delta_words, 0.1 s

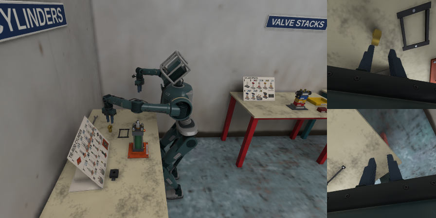R -205 752 1727, -1 100 1, 40 0 92, 25. L -401 851 1290, 1 100 0, 91 -1 -42, 31. Base. Camera 967, 2 48 88, 100 -5 0

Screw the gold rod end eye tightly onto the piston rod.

R right 0 L left 3 down 7 away 2 tipaway 0 open 5 B500500500
